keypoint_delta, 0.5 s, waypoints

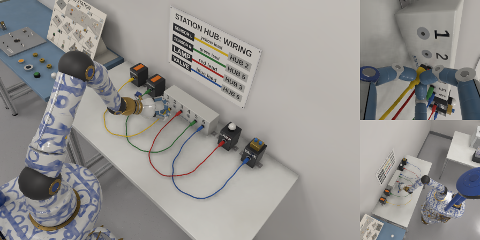R -1 917 907, 79 47 40, 59 -75 -29, 8, tips 0 -15 133, 7 4 130, -11 8 133. Base. Camera 970, 4 73 68, 100 -6 0

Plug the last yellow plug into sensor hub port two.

R503505503505494498495506503t499515486i500500502m515482480 B500500500
